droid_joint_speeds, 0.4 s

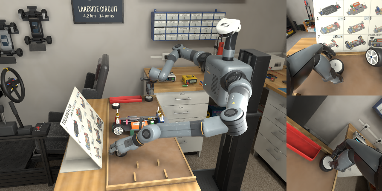R joints 60 84 -77 131 62 -104 150, 464 -338 74, 0 0 -100, 4 -100 0, 11, tips 17 33 123, 25 61 124, 6 60 124, -13 41 66. L joints 45 72 -64 93 57 -23 78, 689 281 41, 17 -55 -82, -96 -29 0, 77, tips 17 0 123, 28 -94 125, 6 -94 125, -13 -40 66. Torso joints 656. Base. Camera 670 1166 737, -10 -91 -41, -99 10 1

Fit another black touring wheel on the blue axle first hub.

[0.00, 0.00, 0.00, 0.00, 0.00, 0.00, 0.00, 0.88, 0.000, 0.000, 0.000, 0.000, 0.000, 0.000, 0.000, 0.000, 0.000, 0.000, 0.000, 0.000, -0.03, -0.04, 0.00, -0.04, -0.03, 0.03, 0.00, 0.20, 0.000, -0.007, 0.000, 0.000, 0.000, 0.000, 0.000, 0.004, 0.000, 0.000, 0.000, 0.000, 0.000, 0.000, 0.000, 0.000]
